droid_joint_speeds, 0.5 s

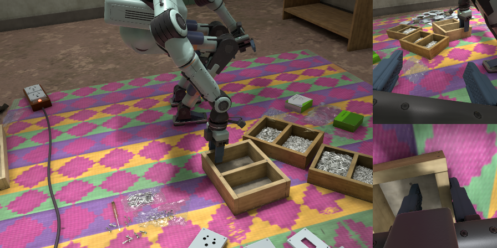R joints 89 98 47 74 61 -38 -3, 49 -460 66, -10 -3 -99, -22 98 0, 46. L joints 31 108 15 17 31 95 18, 309 117 236, -10 -98 -14, -96 14 -26, 94. Torso joints 7. Camera -115 -1442 829, 6 85 -53, 99 -12 -8

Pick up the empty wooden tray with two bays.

[-0.14, 0.08, 0.01, -0.07, -0.06, -0.03, 0.10, 0.51, 0.00, 0.00, 0.00, 0.00, 0.00, 0.00, 0.00, 0.00, 0.000]
